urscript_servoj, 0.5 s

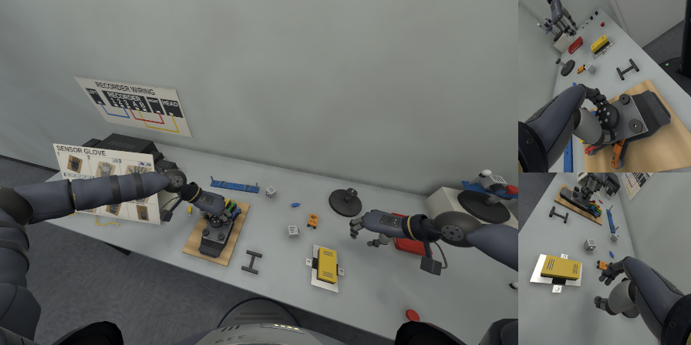R joints 61 97 -93 127 92 -28 -31, 339 -329 143, 0 0 -100, 64 77 -1, 30, tips 15 24 125, 24 70 125, 7 70 125, -10 40 66, -21 39 60. L joints 75 52 -105 101 112 -44 -68, 430 158 88, 0 0 -100, 16 99 0, 49, tips 16 -14 124, 24 -78 125, 6 -78 125, -10 -42 56, -22 -41 51. Torso joints 799. Base. Head 0 48. Camera 128 0 689, 67 0 -74, 0 -100 0
servoj([1.0570, 1.6987, -1.6305, 2.2201, 1.6029, -0.4881, -0.5325]) # right
rq_move(175) # right
set_thumb([0.015, 0.024, 0.125]) # right
set_index([0.024, 0.070, 0.125]) # right
set_middle([0.007, 0.070, 0.125]) # right
set_ring([-0.010, 0.040, 0.066]) # right
set_little([-0.021, 0.039, 0.060]) # right
servoj([1.3010, 0.9056, -1.8321, 1.7619, 1.9473, -0.7725, -1.1797]) # left
rq_move(125) # left
set_thumb([0.016, -0.014, 0.124]) # left
set_index([0.024, -0.078, 0.125]) # left
set_middle([0.006, -0.078, 0.125]) # left
set_ring([-0.010, -0.042, 0.056]) # left
set_little([-0.022, -0.041, 0.051]) # left
set_torso([0.799])
set_base([0.000, 0.000, 0.0000])
set_head([-0.0003, 0.8362])

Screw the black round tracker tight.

servoj([1.0564, 1.6973, -1.6316, 2.2178, 1.6045, -0.4865, -0.5347]) # right
rq_move(174) # right
set_index([0.024, 0.069, 0.125]) # right
set_ring([-0.010, 0.040, 0.065]) # right
set_little([-0.022, 0.040, 0.059]) # right
servoj([1.3139, 0.6065, -1.7968, 1.4632, 2.0118, -1.4112, -2.0083]) # left
rq_move(164) # left
set_thumb([0.016, -0.032, 0.122]) # left
set_index([0.023, -0.068, 0.124]) # left
set_middle([0.006, -0.069, 0.123]) # left
set_little([-0.021, -0.041, 0.052]) # left
set_base([0.000, 0.000, 0.0001])
